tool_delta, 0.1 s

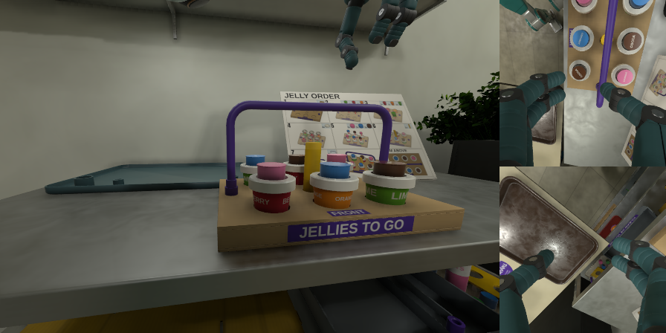R 373 -119 2, 0 100 0, -74 0 68, 67, tips 0 -43 145, 12 42 146, -12 42 147. L 166 -127 280, -7 98 -17, -16 15 98, 40, tips 0 29 145, 12 -28 147, -12 -28 147. Base. Head 43 9. Camera 122, 0 16 99, 100 0 0

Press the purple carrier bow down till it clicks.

done
